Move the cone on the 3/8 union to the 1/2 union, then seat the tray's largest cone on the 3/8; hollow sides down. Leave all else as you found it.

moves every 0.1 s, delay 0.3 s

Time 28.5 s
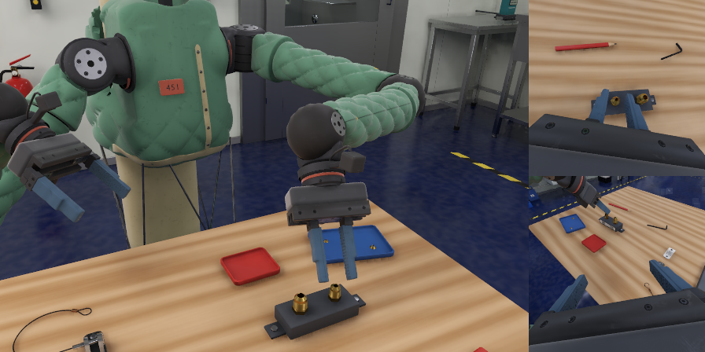C526 R445585399577555467474479406110e331649456 L530602376511573433401500484026e586578521

hold
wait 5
L500498501501500500500
hold
hold
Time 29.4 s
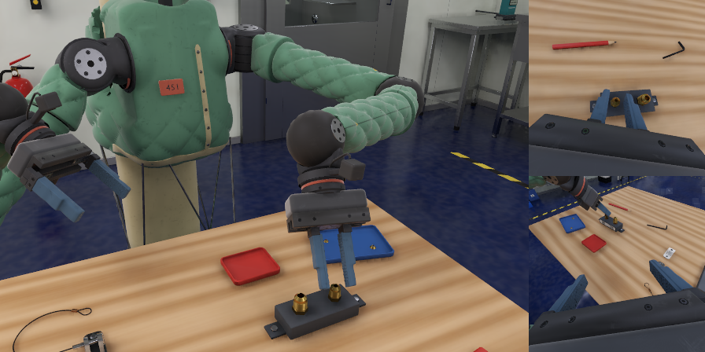C526 R445585399577555467474479406110e331649456 L530603375511573433401500484026e586579521

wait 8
L500498502501500501500
hold
L500498501
hold
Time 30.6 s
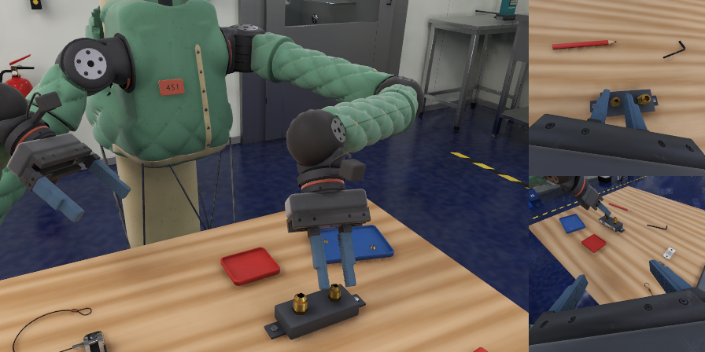C526 R445585399577555467474479406110e331649456 L530603375511574434401500484026e585578521

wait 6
L500498501500500500497
hold
hold
L500498502500500500497
hold
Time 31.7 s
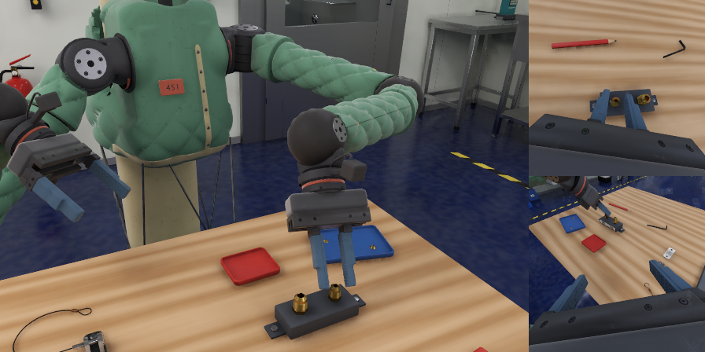C526 R445585399577555467474479406110e331649456 L530603375511575435401500484023e585578521

L500498501500500500497
hold
L500499501500500500497
hold
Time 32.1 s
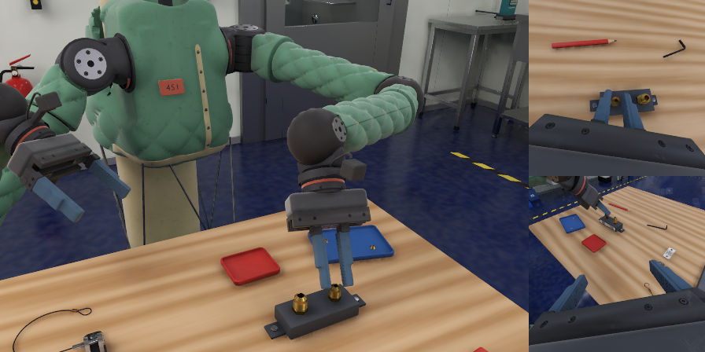C526 R445585399577555467474479406110e331649456 L530603375511575435401500484017e585578521

L500498502499500500497
hold
L500498502500500500500
hold
